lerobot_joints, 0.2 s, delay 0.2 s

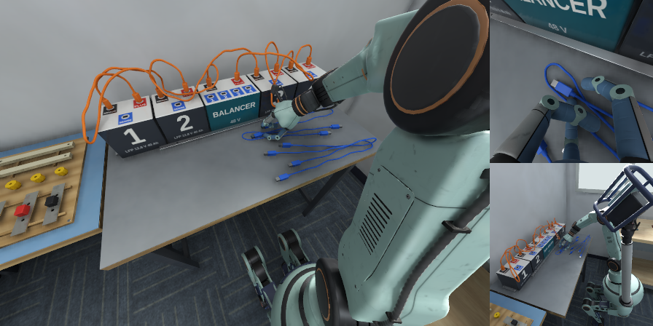R joints 30 4 112 60 58 32, 484 -73 29, 45 49 -75, 1 -84 -54, 36, tips 0 28 102, 21 13 147, -21 12 146. Torso joints 34. Base. Camera 87 180 448, 54 -24 -81, -41 -91 0
{"j1.pos": 30.0, "j2.pos": 3.8, "j3.pos": 112.5, "j4.pos": 59.6, "j5.pos": 57.8, "j6.pos": 32.1, "grip.pos": 25, "thumb_x.pos": 0.0, "thumb_y.pos": 28.3, "thumb_z.pos": 102.1, "index_x.pos": 21.5, "index_y.pos": 12.5, "index_z.pos": 146.6, "middle_x.pos": -21.1, "middle_y.pos": 12.2, "middle_z.pos": 146.3, "t1.pos": 34.4, "forward.pos": 0.0, "left.pos": 0.0, "turn_left.pos": 0.0}

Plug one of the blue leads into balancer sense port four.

{"j1.pos": 30.1, "j2.pos": 3.5, "j3.pos": 113.2, "j4.pos": 59.8, "j5.pos": 57.6, "j6.pos": 31.7, "grip.pos": 25, "thumb_x.pos": 0.0, "thumb_y.pos": 28.0, "thumb_z.pos": 101.5, "index_x.pos": 21.5, "index_y.pos": 12.7, "index_z.pos": 146.5, "middle_x.pos": -20.9, "middle_y.pos": 12.4, "middle_z.pos": 146.4, "t1.pos": 34.4, "forward.pos": 0.0, "left.pos": 0.0, "turn_left.pos": 0.0}
